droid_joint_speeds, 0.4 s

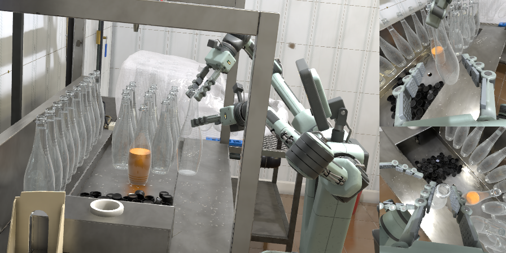R joints 137 45 -91 103 -65 76 -155, 514 -72 1146, 49 41 -77, 64 -77 0, 32. L joints 131 55 -97 135 -103 38 -127, 470 -11 1071, 60 -70 -38, -76 -65 0, 82. Torso joints 242. Camera 492 1729 1494, 2 -97 -25, -99 -4 9

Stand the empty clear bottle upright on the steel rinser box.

[0.00, 0.00, 0.00, 0.00, 0.00, 0.00, 0.00, 0.74, -0.01, -0.03, 0.00, 0.00, -0.05, -0.01, 0.05, 0.29, 0.000]
